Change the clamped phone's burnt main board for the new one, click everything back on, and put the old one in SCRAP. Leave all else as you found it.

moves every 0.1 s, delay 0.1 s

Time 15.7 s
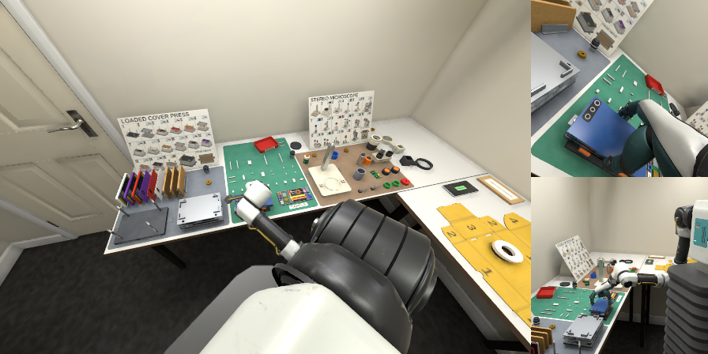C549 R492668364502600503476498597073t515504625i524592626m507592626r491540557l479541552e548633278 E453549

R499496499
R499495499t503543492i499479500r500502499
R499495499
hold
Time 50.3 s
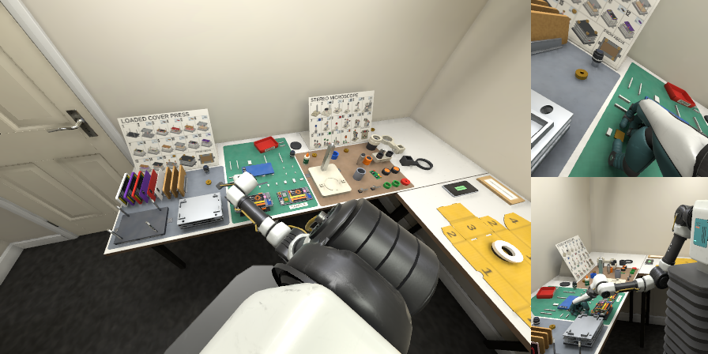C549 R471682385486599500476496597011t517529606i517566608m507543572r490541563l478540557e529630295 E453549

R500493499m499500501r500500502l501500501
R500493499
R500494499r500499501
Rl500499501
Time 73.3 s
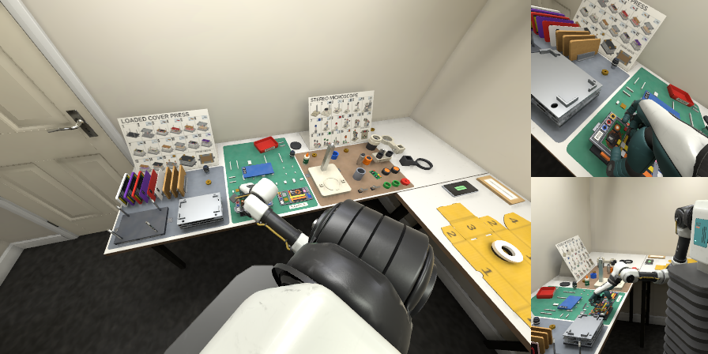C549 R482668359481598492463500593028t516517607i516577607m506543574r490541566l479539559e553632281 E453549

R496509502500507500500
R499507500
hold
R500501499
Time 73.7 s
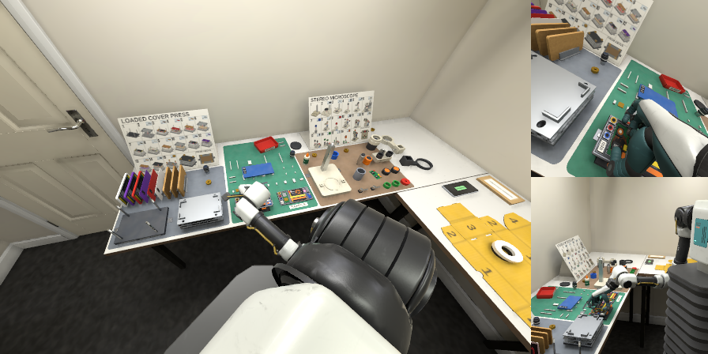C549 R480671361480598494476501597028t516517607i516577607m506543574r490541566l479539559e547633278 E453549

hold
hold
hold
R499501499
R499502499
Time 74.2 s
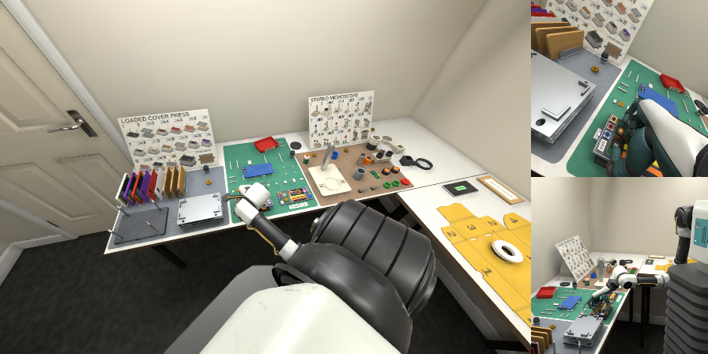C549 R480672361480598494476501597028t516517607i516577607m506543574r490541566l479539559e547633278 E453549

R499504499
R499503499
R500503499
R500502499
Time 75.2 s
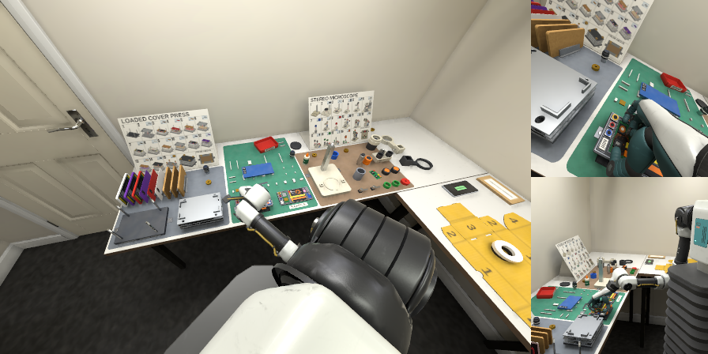C549 R480674361480598494475501597028t516517607i516577607m506543574r490541566l479539559e546633278 E453549

Ri501495500
Rt500499500i500499500
Rt500501499i500497499m500500499
Rt499504499i500495498m500500497r500500497l500500497
R499500499t500506499i501494498l501500497
Rm500500497r500500497
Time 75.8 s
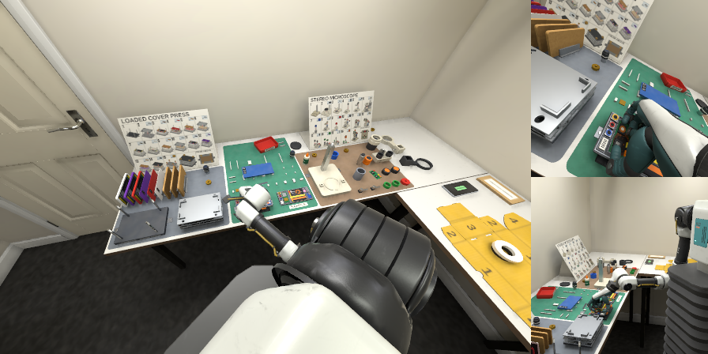C549 R480674361480598494475501597025t517519606i517574607m506544573r490541565l479539559e547633278 E453549

R499499499i501493498m500500497r499500497l501501498
R499498499m500500497l501500498
R499497499m500500497r500500497l500500498
R499495499m500500497l500500498
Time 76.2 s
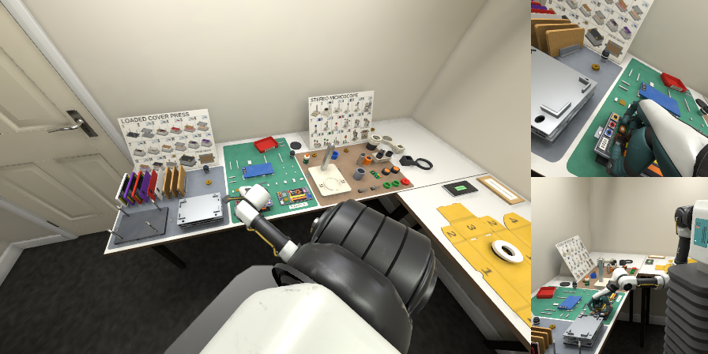C549 R480674361480598494475501597024t517519607i517574607m506544569r490541561l479540555e546634278 E453549

R499494499m500500497r500501497l500500498
R500494499
R500495500m500501497r500501498l500501498
R500495500
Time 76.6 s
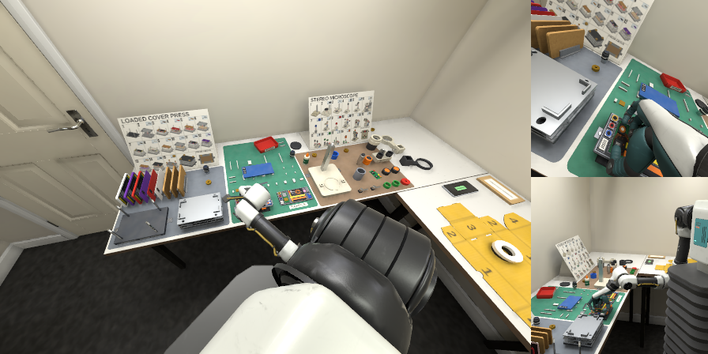C549 R480673360480598494475501597025t516519607i517574607m506544565r490541558l479540553e547633278 E453549

R499495500
R499495500r499501499l500501499
R499496499
hold
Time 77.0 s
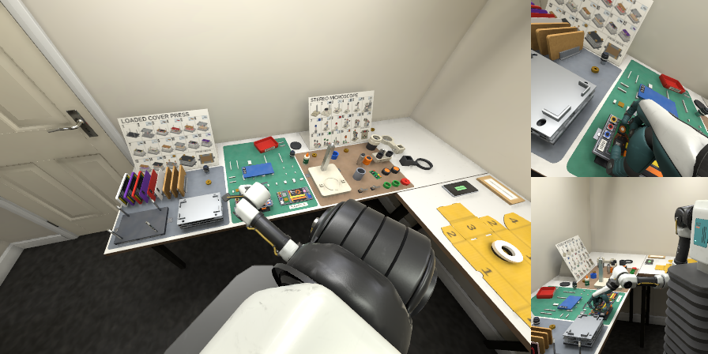C549 R480671361480598494475501597025t516519607i517574607m506545563r490542557l478541551e547633278 E453549

hold
hold
R497493505
R494488512
R487489526
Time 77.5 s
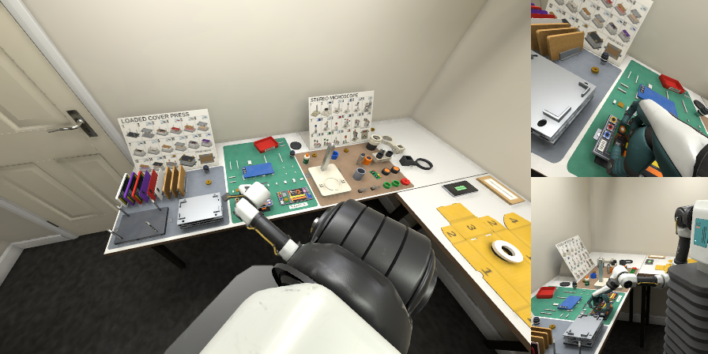C549 R480670361480598494476501597025t516519607i517574607m506545563r490542556l478541551e546633279 E453549

R481495538
R477498548
R476499552
R475498553
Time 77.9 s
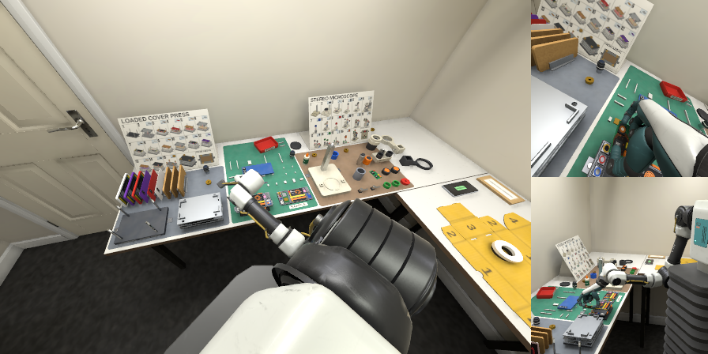C549 R473668375480598494475501597025t516519607i517574607m506545563r490542556l478541551e538632291 E453549

R475499551500499500500
R478502546
R481508540
R488516526
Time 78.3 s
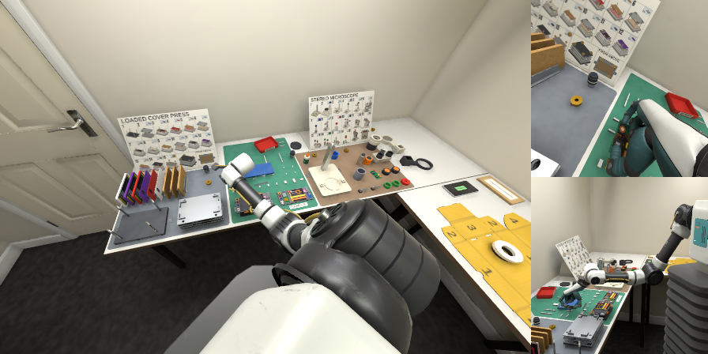C549 R463669397480598493474502597025t516519607i517574607m506545563r490542556l478541551e520622310 E453549

R493522512
R498521501
R500515498
R500509498
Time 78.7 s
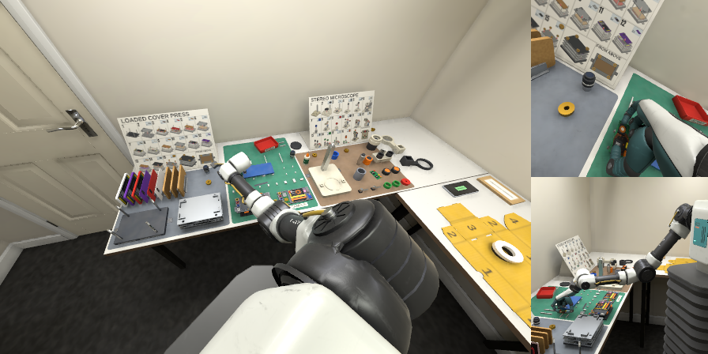C549 R460677402480598493474502597025t516519607i517574607m506545563r490542556l478541551e515620312 E453549

R500505499501500500500
R500502499
hold
hold
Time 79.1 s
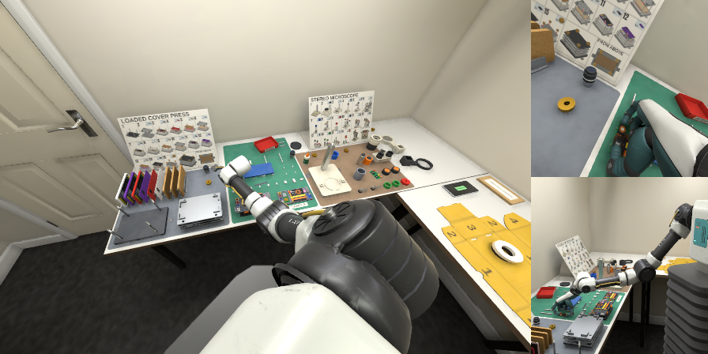C549 R460680403480598494474501597025t517519607i517574607m506545563r490542556l478541551e514620312 E453549

Rt500505499i501495499
Rt500502500i500498500
Rt499499500i500501500
Rt498497501i499503500
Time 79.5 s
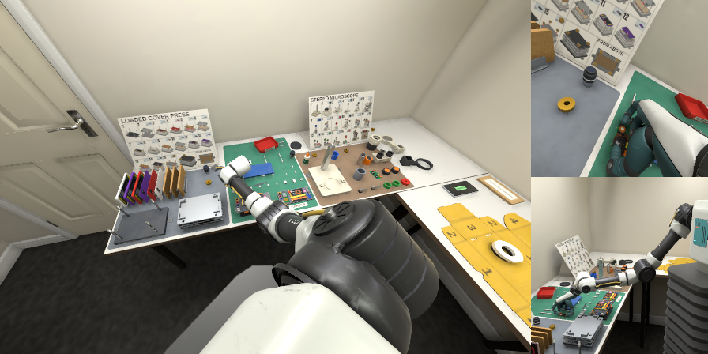C549 R460680403480598494474501597025t517519607i517574608m506545563r490542556l478541551e514620312 E453549

Ri500503500
Ri500502500
hold
R500497499
R500495499t500498501
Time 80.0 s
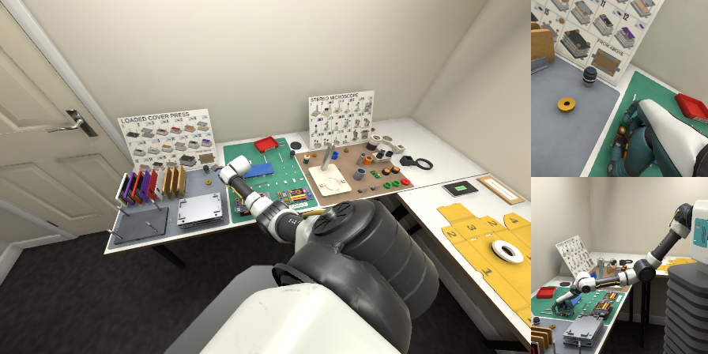C549 R460680403480598494474501597028t515518607i516577608m506545563r490542556l478541551e514620312 E453549

R500493499
R500492499t502500500m500499503r500499502l500499501
Rt501500499m500499507r501497503l500499503
Rm500499507r500499506l501497504
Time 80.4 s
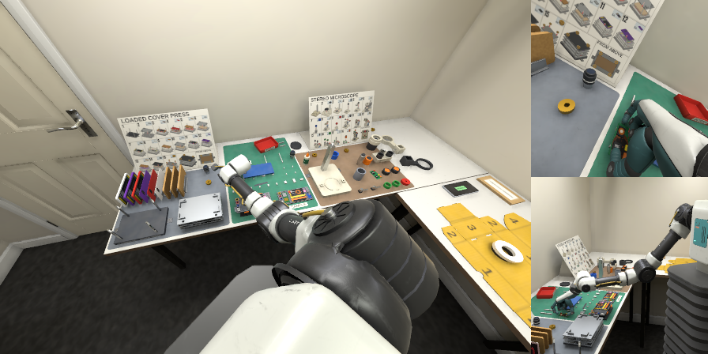C549 R460678402480598494474501597029t516516608i516577608m506544564r490542557l478541551e515620312 E453549

Rm500500506r500499504l501499505
Rm500500504r500500503
Rm500500503r500500502l500500502
Rr500500502l500500502
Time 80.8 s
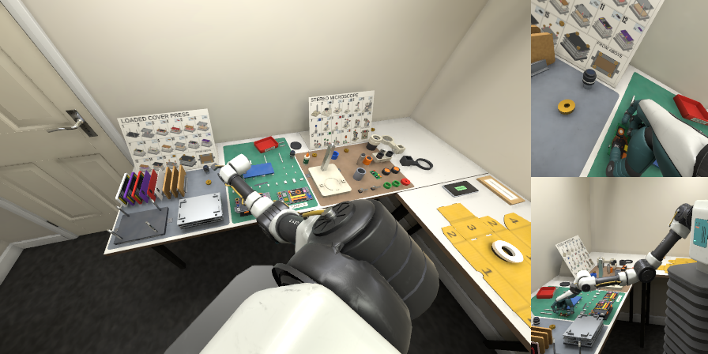C549 R460678403480598494474501597029t516516607i516577608m506543572r490540562l479539557e515620312 E453549

R501497498r500500502
Rr500500502l501500502
R501497498m500500501r500500502
hold
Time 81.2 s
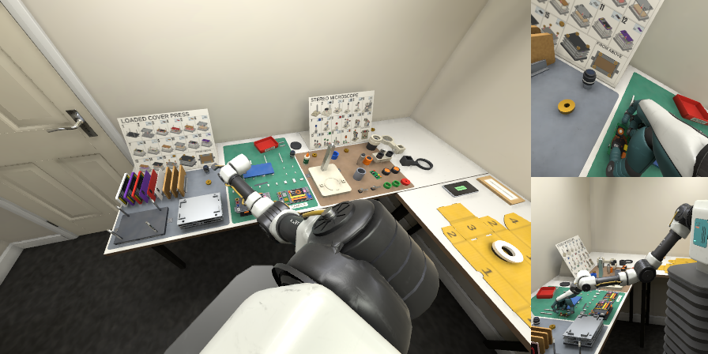C549 R460678402480598494474501597029t516516607i516577608m506543574r490540565l479539559e515620312 E453549

hold
hold
R500489499
R501479498
R505469495500498500500
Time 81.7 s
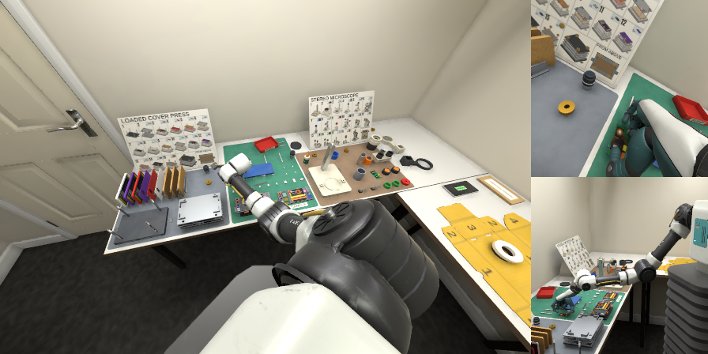C549 R460675402480598494474501597029t516516607i516577608m506543575r490540566l479539560e516620312 E453549

R511466489500496499500
R522471480501492499500
R534482471501488498500
R540491465501485498500
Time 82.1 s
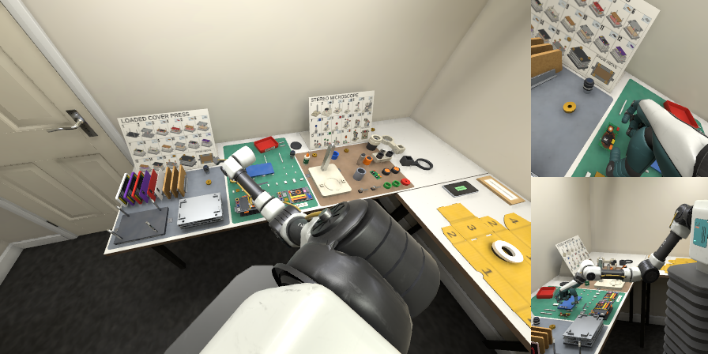C549 R467664397482598493467500595029t516516607i516577608m506543575r490540566l479539560e524623310 E453549

R541494464501484498500
R540495464501484498500
R540495464501484497500
R538495465501485497500
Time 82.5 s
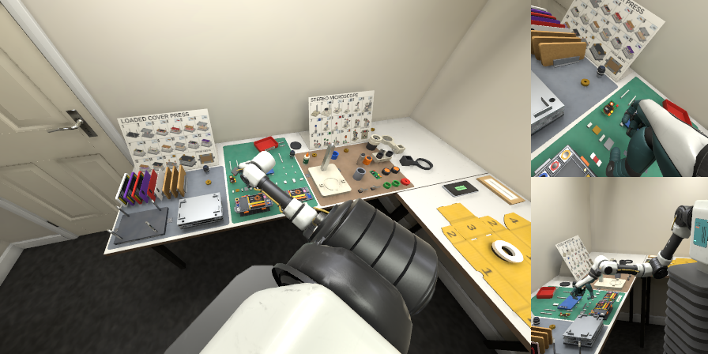C549 R483662384487599492448500586029t516516607i516577608m506543575r490540566l479539560e549625305 E453549

R535495469500487498500
R528496474500489499500
R520497481500492499500
R510498489
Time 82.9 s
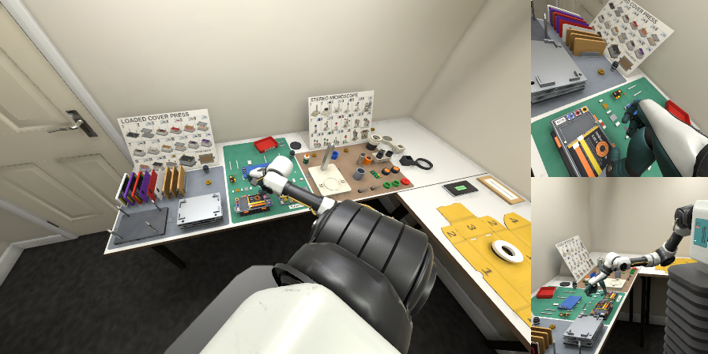C549 R496661372491599492434500576029t516516607i516577608m506543575r490540566l479539560e575614305 E453549

hold
R499499500499499500500
hold
R500499500500500500500
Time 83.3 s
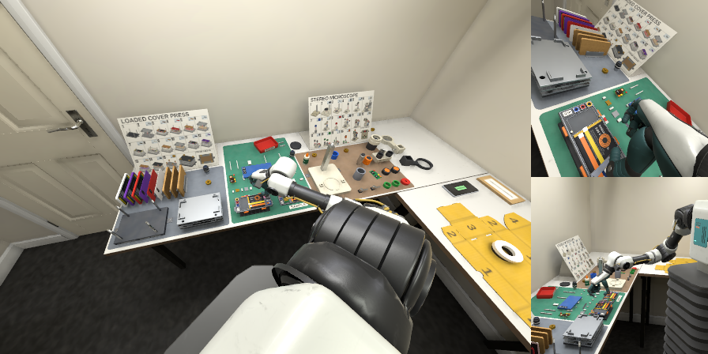C549 R498661371492599491432501573029t516516607i516577608m506543575r490540566l479539560e581609306 E453549

hold
hold
hold
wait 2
R498500500
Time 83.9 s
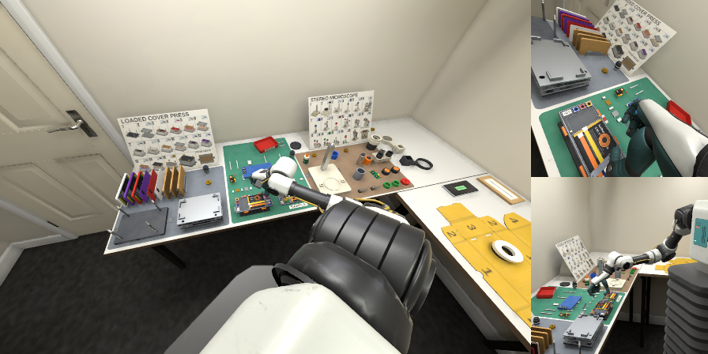C549 R498661371491599491432501574029t516516607i516577608m506543575r490540566l479539560e581609306 E453549

hold
hold
hold
B500499499
B499495496
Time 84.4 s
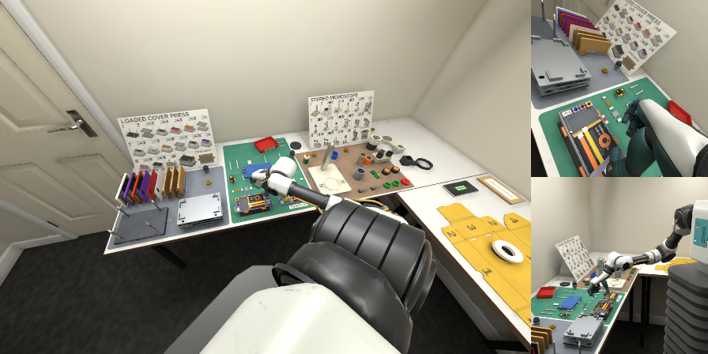C549 R498661371491599491433501574029t516516607i516577608m506543575r490540566l479539560e580610305 E453549

B498490491
B498485485
B497480481
B496475477
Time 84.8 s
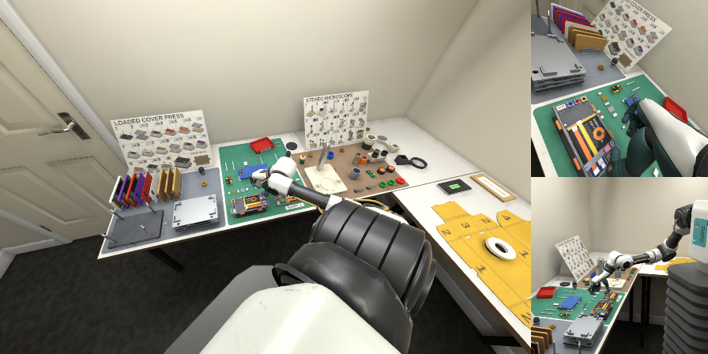C549 R498661371492599491433501574029t516516607i516577608m506543575r490540566l479539560e581610306 E453549

B495471473
B494467468
B493464465
B493461463
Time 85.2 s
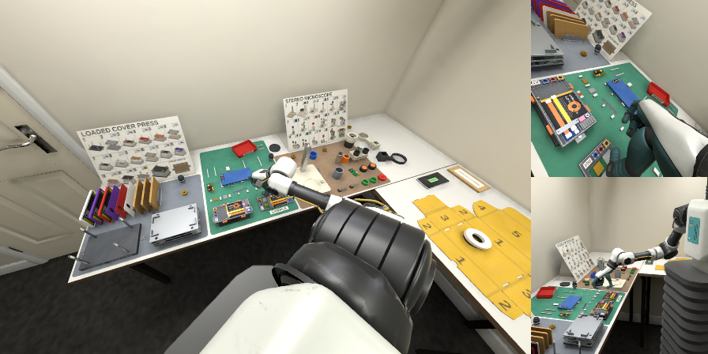C549 R498661371492599491433501574029t516516607i516577608m506543575r490540566l479539560e584609306 E453549

B492459461
B492457458
B491455457
B491454457
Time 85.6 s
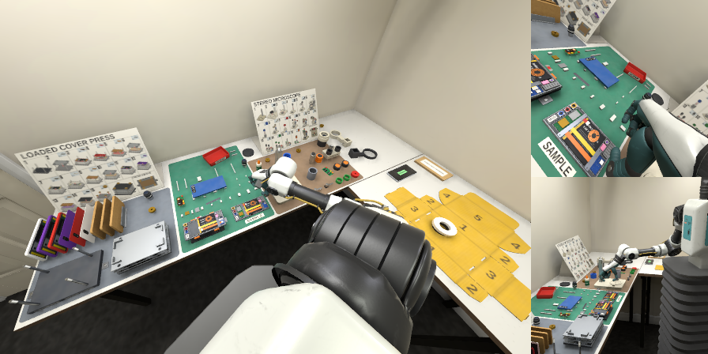C549 R498661371491599491433501574029t516516607i516577608m506543575r490540566l479539560e581610305 E453549

B491455457
B492456457
B492456458
B492457459
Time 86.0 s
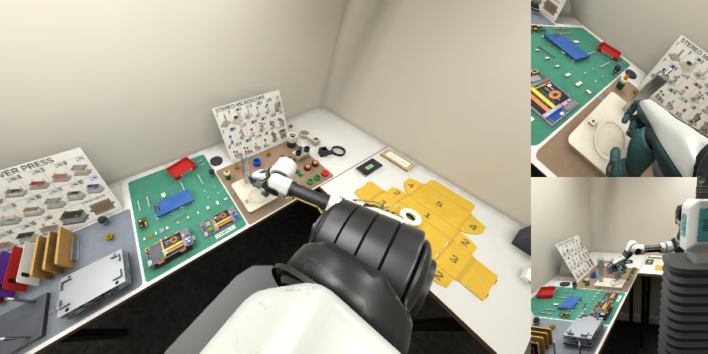C549 R498661371491599491433501574029t516516607i516577608m506543575r490540566l479539560e583610305 E453549

B492460462
B493463464
B494466467
B495470471
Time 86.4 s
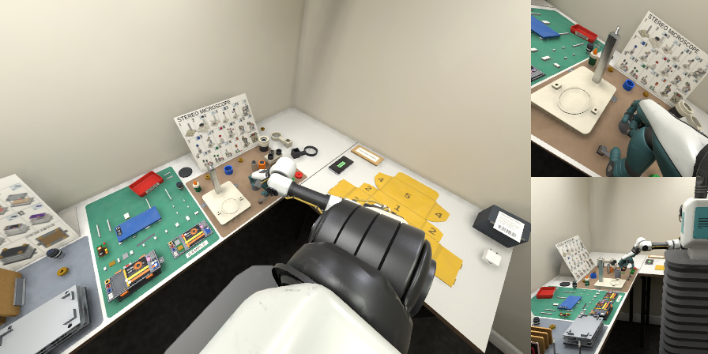C549 R498661371491599491433501574029t516516607i516577608m506543575r490540566l479539560e580610305 E453549

B496474476
B496479480
B497483484
B498488488
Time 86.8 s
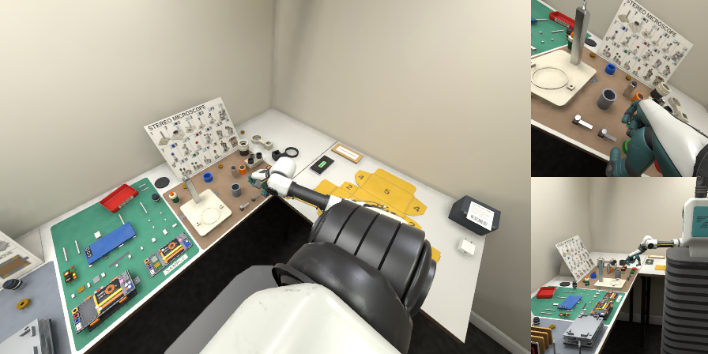C549 R497661370491599491433501574029t516516607i516577608m506543575r490540566l479539560e579610305 E453549

B499493493
hold
hold
R493501507500498500500
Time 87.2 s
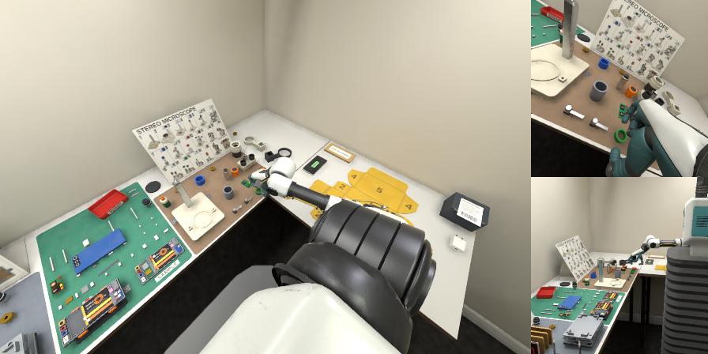C549 R497661370491599491433501574029t516516607i516577608m506543575r490540566l479539560e579610305 E453549

R489503517500496500500
R482506528500493500500
R477508535500491499500
R471510540500489499500
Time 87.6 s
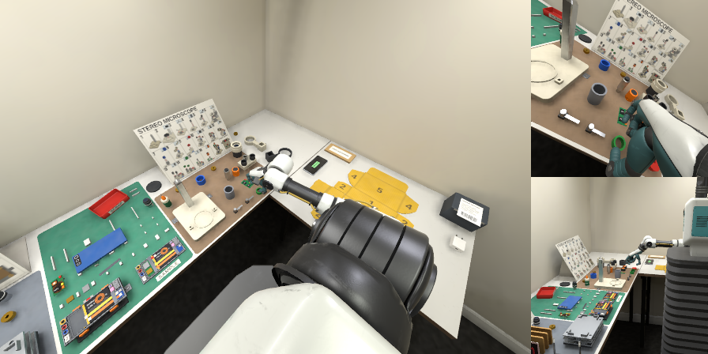C549 R494663377492599491429501570029t516516607i516577608m506543575r490540566l479539560e572614308 E453549

R470511540501489500500
R474515533501491500500
R482520524501494500500
R491522512501496500500
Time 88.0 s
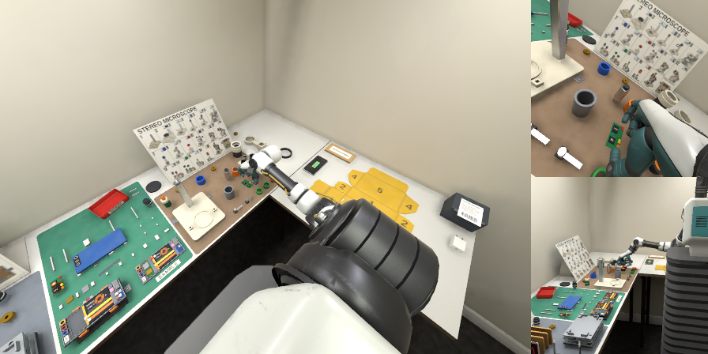C549 R483668392493599489420501559029t516516607i516577608m506543575r490540566l479539560e549618315 E453549

R498520504
R501514499
R500508499
R500503499
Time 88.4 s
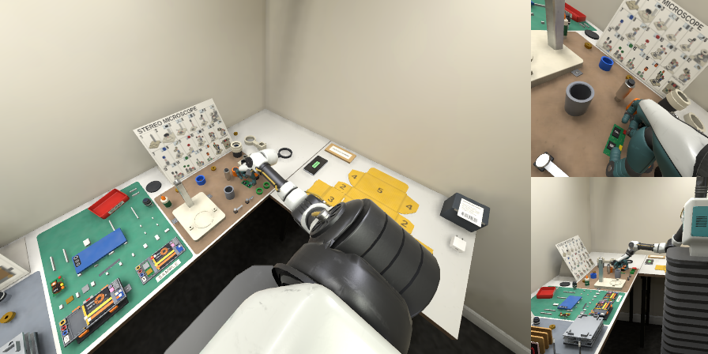C549 R481676395494599489417501556029t516516607i516577608m506543575r490540566l479539560e541619317 E453549

hold
hold
hold
hold
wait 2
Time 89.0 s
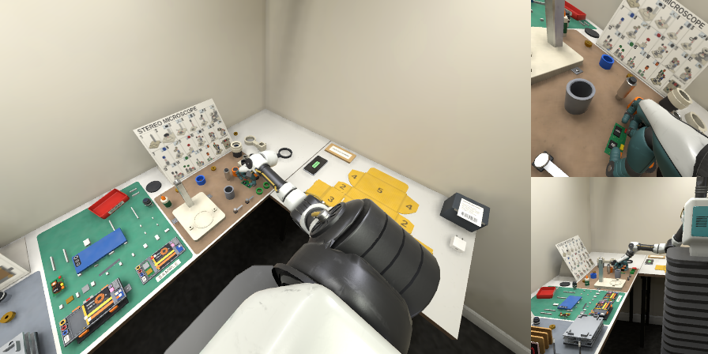C549 R481678395494599490418501557029t516516607i516577608m506543575r490540566l479539560e540619317 E453549

R502497498
hold
hold
hold
R500502499
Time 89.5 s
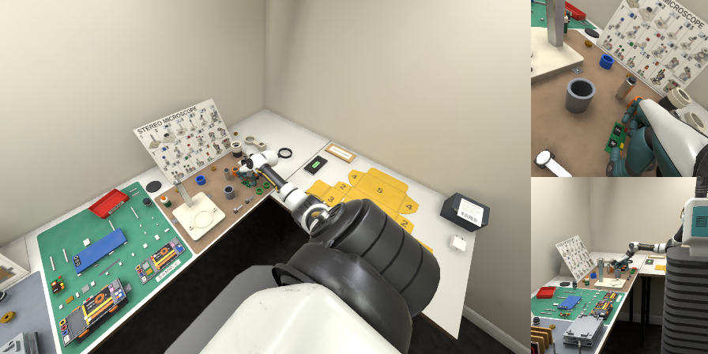C549 R482678395494599490418501557029t516516607i516577608m506543575r490540566l479539560e541619317 E453549

R500507499
R499509499
R499507499
R499504499
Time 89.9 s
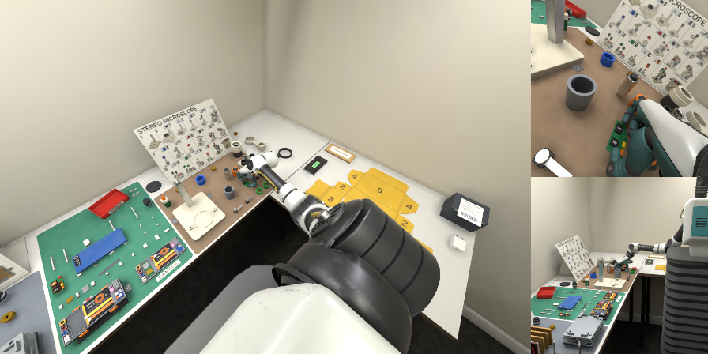C549 R482680395494599490418501557029t516516607i516577608m506543575r490540566l479539560e540619317 E453549

R500503498
hold
hold
hold
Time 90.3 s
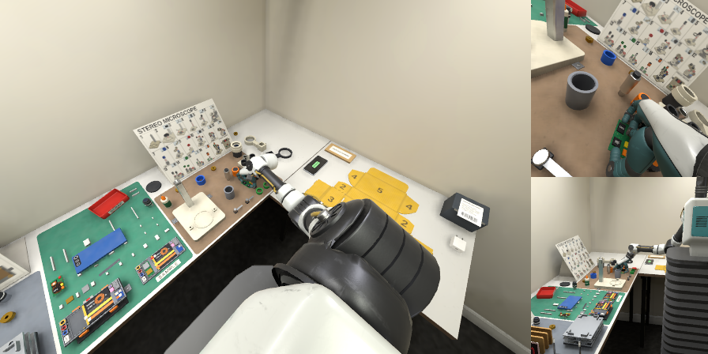C549 R481682395494599490418501557029t516516607i516577608m506543575r490540566l479539560e539619317 E453549

hold
R500499499
R500500499
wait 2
Rt500505500i500495500
hold
Ri499500500
Rt500499500i500499500
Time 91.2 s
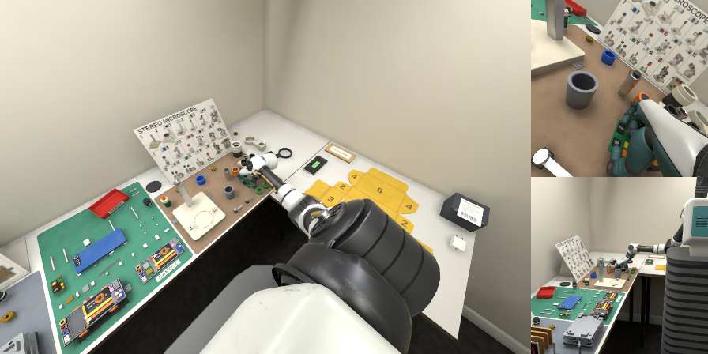C549 R481682395494599490418501557024t516519607i516574608m506543575r490540566l479539560e539619317 E453549

Rt500501499i500497499m500500499r500500499l500500499
Rt500504499i501494499m500500497r500500497l500500498
Rt500506499i501493498l501500497
Rm500500497r500500497
R500498498m500500497r500500497l501500497
R500496498m500500497r500500497
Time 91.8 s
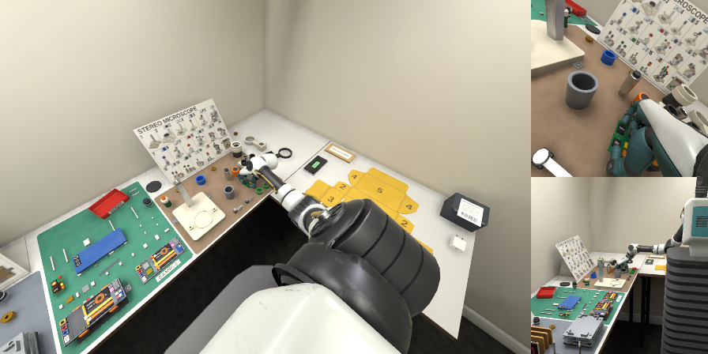C549 R481682395494599490418501557024t516519606i516574607m506543571r490540563l479539557e539619317 E453549

R500493499m500500497r500500497l500500498
R500491500m500500497r500500497l500500498
R500491499
R500493498m500500497r500501498l500501498
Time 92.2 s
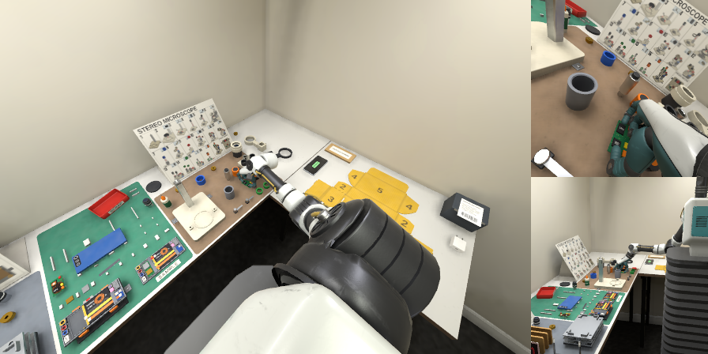C549 R482681395494599490418501557024t516519607i516574607m507543567r490540559l479539554e539619317 E453549

R500494499
hold
Rm500501498r499501499l500501499
hold
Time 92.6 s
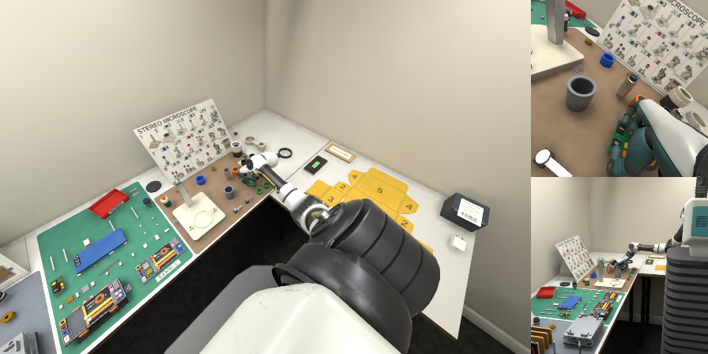C549 R482679395494599490418501557024t516519607i516574607m507543564r490541557l479540552e540619317 E453549

hold
Rm500501499r500502499l500501499
hold
R499497499
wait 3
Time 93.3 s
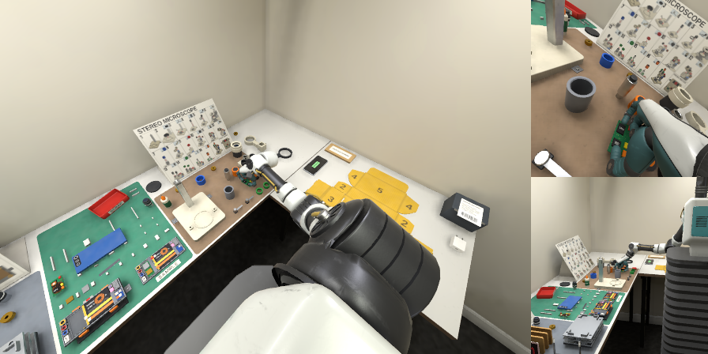C549 R481679395494599490418501557025t516519607i516574607m506545562r490543556l478542551e540619317 E453549

R500489498
R500479497500501500500
R503468492500503500500
R507464483500505500500
